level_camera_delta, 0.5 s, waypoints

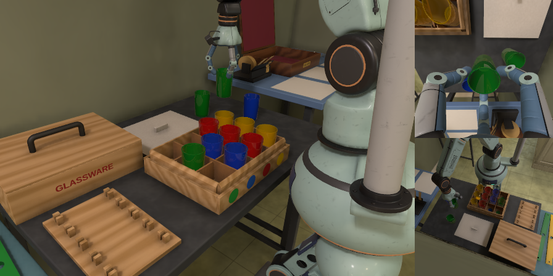R 67 291 1048, 0 100 1, -34 -1 94, 51, tips 0 -33 146, 29 17 147, -29 16 146. Base. Camera 482, 1 46 89, 100 -3 0

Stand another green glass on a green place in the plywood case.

R484489306500461500485t500517494i477488491m522488491
